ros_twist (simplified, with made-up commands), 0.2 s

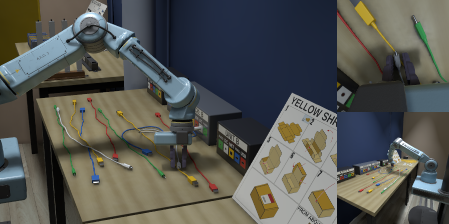R 605 -243 18, -9 -25 -96, -94 34 0, 19. Base. Camera 126 -1444 608, 32 89 -32, 94 -34 0

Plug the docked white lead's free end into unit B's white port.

twist: {linear: {x: 0.001, y: 0.002, z: -0.014}, angular: {x: 0.00, y: 0.00, z: 0.00}}
gripper: {position: 0.019}
cmd_vel: {linear: {x: 0.000, y: 0.000}, angular: {z: 0.00}}
